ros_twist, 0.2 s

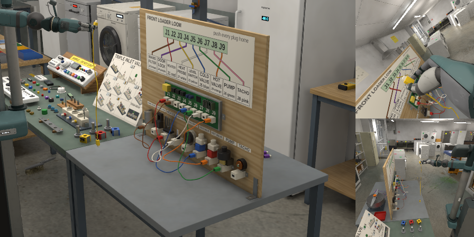R 224 506 611, -27 95 -18, 96 27 -5, 5, tips 15 32 124, 16 60 125, 7 45 63. Base. Camera 2503 126 995, -90 30 -33, 32 95 -1

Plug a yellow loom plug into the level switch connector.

twist: {linear: {x: -0.004, y: 0.002, z: -0.001}, angular: {x: 0.00, y: 0.00, z: 0.00}}
gripper: {position: 0.000}
thumb: {thumb_x: 0.000, thumb_y: 0.000, thumb_z: 0.000}
index: {index_x: 0.000, index_y: 0.000, index_z: 0.000}
middle: {middle_x: 0.000, middle_y: 0.000, middle_z: 0.000}
cmd_vel: {linear: {x: 0.009, y: 0.000}, angular: {z: 0.38}}
